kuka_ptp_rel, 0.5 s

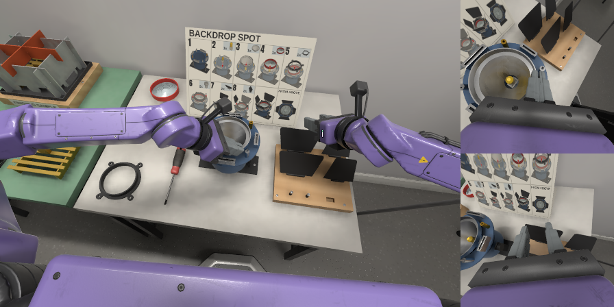R joints 97 76 76 137 28 60 45, 507 -194 964, 73 24 -64, 30 -95 -1, 34. L joints 91 53 81 131 62 50 2, 420 13 936, 26 -62 -74, -93 -38 0, 2. Torso joints 715. Base. Head 4 59. Camera 118 5 1415, 51 4 -86, 8 -100 0

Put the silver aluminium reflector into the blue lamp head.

R: PTP_REL {A1 -0.01, A2 -0.09, A3 0.00, A4 -0.07, A5 0.01, A6 0.01, A7 0.01}
L: PTP_REL {A1 -0.63, A2 -0.17, A3 -0.68, A4 -0.20, A5 -1.39, A6 -0.82, A7 0.63}
L: GRIP(0.0)
